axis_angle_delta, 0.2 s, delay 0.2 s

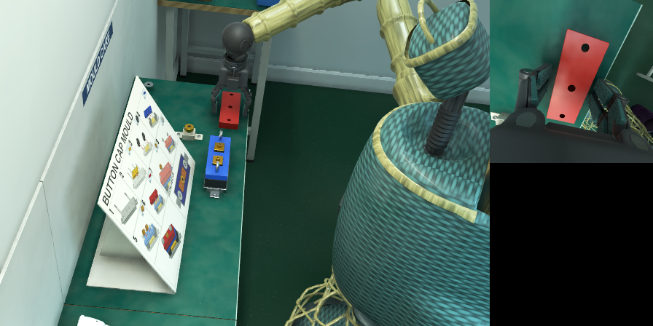R 623 -246 23, 0 0 -100, -92 -38 0, 76. Camera 86 1070 1099, 25 -70 -67, -90 -42 10

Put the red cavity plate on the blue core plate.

position: 0.0 0.0 0.0; gripper: 4.6
